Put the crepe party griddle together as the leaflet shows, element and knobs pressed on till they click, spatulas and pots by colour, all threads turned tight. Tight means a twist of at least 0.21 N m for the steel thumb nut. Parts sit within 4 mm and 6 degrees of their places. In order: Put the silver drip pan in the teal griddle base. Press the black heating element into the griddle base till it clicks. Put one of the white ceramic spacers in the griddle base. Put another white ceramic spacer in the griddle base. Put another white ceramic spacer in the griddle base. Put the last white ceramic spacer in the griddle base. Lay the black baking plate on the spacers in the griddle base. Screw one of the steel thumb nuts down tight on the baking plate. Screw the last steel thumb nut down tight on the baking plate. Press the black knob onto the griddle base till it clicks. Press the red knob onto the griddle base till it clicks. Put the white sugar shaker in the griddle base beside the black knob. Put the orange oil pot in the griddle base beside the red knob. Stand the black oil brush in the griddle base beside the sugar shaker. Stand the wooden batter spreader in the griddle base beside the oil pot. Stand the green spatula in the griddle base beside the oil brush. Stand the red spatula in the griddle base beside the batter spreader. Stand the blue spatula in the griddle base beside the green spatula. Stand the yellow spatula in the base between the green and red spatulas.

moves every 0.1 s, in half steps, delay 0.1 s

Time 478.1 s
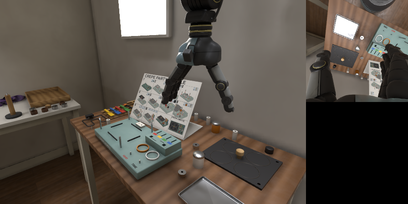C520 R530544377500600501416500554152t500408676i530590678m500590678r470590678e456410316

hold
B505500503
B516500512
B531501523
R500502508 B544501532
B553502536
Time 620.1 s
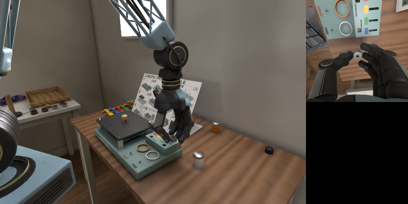C520 R511581391502600501581497559024t500478675i530517676m500525679r470515676e436429353

R459484535500438502500
R457488533500438502500
R457492533500438500500
R461494533502438500500i500499500m500488497r500499500
R461496533502438502500
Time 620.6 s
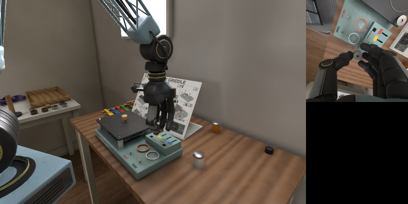C520 R499577400502600502533498594024t500478675i530517676m500525679r470515677e430428351

R459498531500438502500
R459498531500438500500
R461498533500438500500
R461498533500438502500
R461500531500438502500
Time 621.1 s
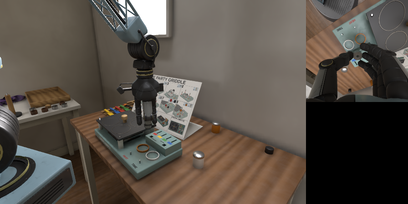C520 R489577409500600502475498597024t500478675i530516676m500525679r470514677e428427351

R461500531500438500500
R461500531502438500500
R461500533502438502500
R461500533500438502500
R459500533500438500500
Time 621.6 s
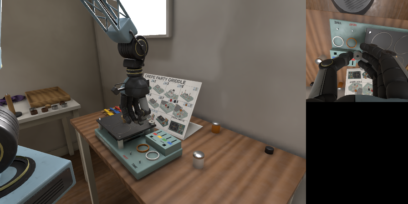C520 R478577418499600502425498566024t500478675i530516676m500525679r470514677e427427352

R459498533500438500500
R459498531500438502500
R459500533500438502500
R459500533502438500500e508502504
R457500535502438500500e508502506
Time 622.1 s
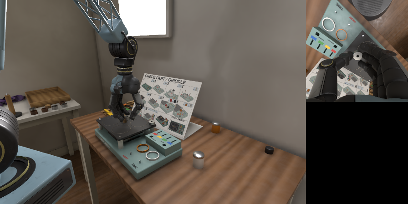C520 R467577427498600500401498513024t500478675i530516676m500525679r470514677e427427354

R457500533500438502500e508504510
R453500537500438502500
R453500537500438500500
R453500537500438500500
R451500541502438502500
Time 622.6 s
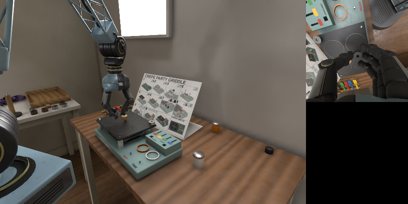C520 R454577436498600499411498455024t500478675i530516676m500525679r470514677e429429358

R449500543502438502500
R445502545500438500500
R441504549500438500500
R435506554502438500500
R431510554502442500500
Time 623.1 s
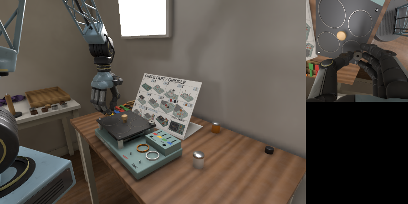C520 R437578450499600498457498410024t500478675i530516676m500525679r470514677e433431365

R443516545500462502500t500507498i500499500m500487496
R461520531500482502500
R478514519502492500500
R484508512t500504499i500501501m500489497r500501501
R492504504t500502499i500503501m500491497r500502500
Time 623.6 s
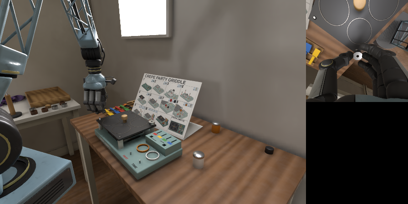C520 R427581458500600498476498403024t500478676i530516676m500525679r470514677e436435374

hold
Rr500501500
Rt500504499m500492498
R500502500
R502514500496498504500
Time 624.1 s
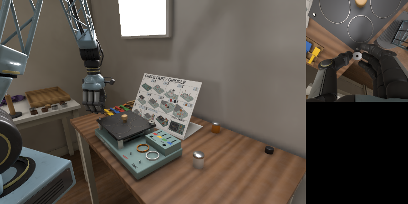C520 R427582458499600498476498403024t500476676i530518677m500523678r470516677e436435374

R502528498494498506500
R504528498496500506500
R500518498
R498512500
R500512500
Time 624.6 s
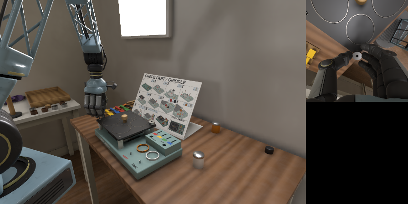C520 R427587458496600496476495403024t500476676i530518677m500523679r470516677e441438379

R500512500
R500510500
R500508500
R500504500
R500502500t500505499
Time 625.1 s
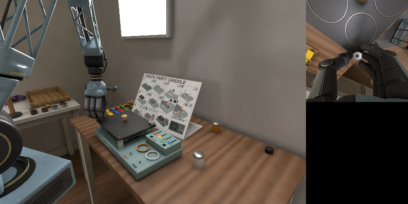C520 R427590458496600495476495403024t500476676i530518677m500524679r470516677e442439380

Rt500504499
Rt500505498
Rt500506498i500499500m500491497r500499500
R500502500500504500500t500507498i500498500m500490497
R500502500500524500500t500508498r500498500
R500500498500548498500t500509497i500498499r500498499
R500500498500574498500
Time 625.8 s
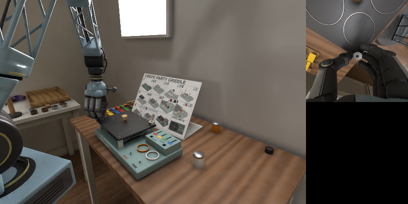C520 R427590458495600496459495409023t500477676i530517677m500524679r470515677e440438380

R500502498500592500500m500489496
R500502498500598500500m500489497
R500500496500598500500
R498500498500596500500
R498500498500592500500
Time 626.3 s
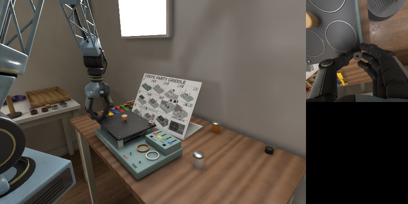C520 R427590458494600501403495475023t500477676i530516676m500524679r470514676e431435379

R498502498500588498500
R498500498500586498500
R498500498500586500500
R498502498500586500500
R498500500500584500500
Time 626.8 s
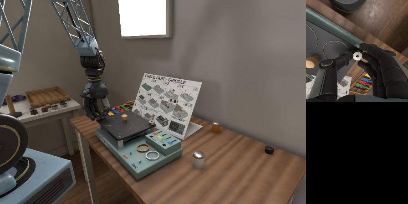C520 R427590457497600505421495560023t500478676i530516676m500524679r470514676e422434379

R498500500500582498500
R498500500500582498500
R498500500500582500500
R498500502500582500500
R498500502500582498500
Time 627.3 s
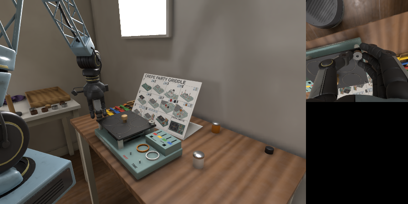C520 R426590457501600506478495597023t500477676i530516676m500524679r470514676e414433380

R498500502500582498500
R500500502500582500500
R500500502500582500500
R500500502500584500500
R500500502500586498500
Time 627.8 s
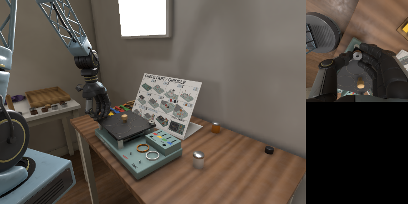C520 R426590458505600503553495585023t500477676i530516676m500524679r470514676e407433382

R500500502500586498500
R500500502500586500500
R502500502500590500500
R502500502500592500500e466508517
R502500502500594498500
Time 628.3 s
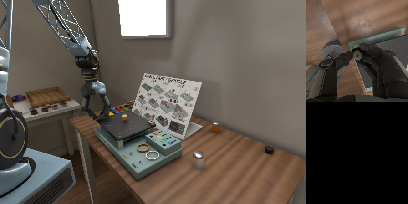C520 R426590458505600498600495508023t500477676i530516676m500524679r470514676e399435386

R502500502500596498500
R502500500500600500500
R504500500500600500500
R504500500500600500500
R502500500500600500500
